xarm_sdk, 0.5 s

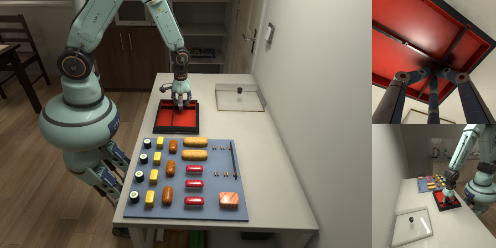R 373 79 29, 0 0 -100, 1 100 0, 12, tips 0 -17 147, 10 7 146, -13 6 147. Base. Camera 424 -834 641, -2 79 -62, 100 3 0
arm.set_servo_cartesian([373.5, 78.9, 29.3, 179.9, 0.2, 179.6])
arm.set_gripper_position(75)
arm.move_thumb(0.0, -16.5, 146.6)
arm.move_index(10.1, 7.1, 145.8)
arm.move_middle(-12.5, 5.9, 146.7)
base.move(0.0, 0.0, 0.0)

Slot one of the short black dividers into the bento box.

arm.set_servo_cartesian([373.8, 78.3, 40.7, 179.9, 0.2, 179.6])
arm.set_gripper_position(124)
arm.move_thumb(0.0, -17.6, 146.6)
arm.move_index(17.4, 9.7, 146.9)
arm.move_middle(-15.6, 8.9, 146.1)
base.move(-0.2, 0.1, 0.0)
